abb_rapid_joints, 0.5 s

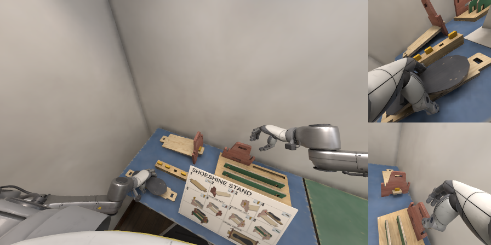R joints 80 85 -115 126 18 -18 83, 552 -264 303, 1 16 -99, 88 47 8, 42, tips 14 22 134, 24 79 136, 6 80 135, -11 80 131. L joints 0 64 -69 115 -24 -38 90, 344 270 21, -2 -10 -99, -98 22 0, 80, tips 11 -4 134, 24 -100 136, 6 -99 135, -11 -100 132. Torso joints 923. Base. Camera 134 17 804, 69 14 -71, 20 -98 0
T_ROB_R: MoveAbsJ [80.1,84.6,-114.7,126.0,18.3,-17.8,83.5], vmax, fine, tool0;
T_ROB_R: g_MoveTo 41.8;
T_ROB_R: Set_thumb [13.9,21.6,133.7];
T_ROB_R: Set_index [24.5,79.4,135.8];
T_ROB_R: Set_middle [6.2,79.8,135.3];
T_ROB_R: Set_ring [-11.4,80.4,131.5];
T_ROB_L: MoveAbsJ [0.3,63.6,-69.4,115.4,-24.1,-37.7,89.9], vmax, fine, tool0;
T_ROB_L: g_MoveTo 79.7;
T_ROB_L: Set_thumb [10.9,-3.8,134.0];
T_ROB_L: Set_index [24.4,-99.9,135.6];
T_ROB_L: Set_middle [6.4,-99.5,135.1];
T_ROB_L: Set_ring [-11.4,-100.0,131.7];
Set_torso [923.4];
Set_base [0.0,0.0,0.0];

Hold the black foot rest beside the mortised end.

T_ROB_R: g_MoveTo 44.8;
T_ROB_R: Set_thumb [12.8,15.6,135.2];
T_ROB_R: Set_index [23.5,87.9,137.3];
T_ROB_R: Set_middle [5.8,69.8,129.3];
T_ROB_R: Set_ring [-11.4,75.9,130.0];
T_ROB_L: MoveAbsJ [-0.1,63.0,-69.1,114.4,-24.6,-37.2,90.0], vmax, fine, tool0;
T_ROB_L: g_MoveTo 81.1;
T_ROB_L: Set_thumb [10.5,-2.4,133.8];
T_ROB_L: Set_index [24.4,-99.6,135.6];
T_ROB_L: Set_middle [6.4,-99.9,135.1];
T_ROB_L: Set_ring [-11.4,-99.8,131.7];
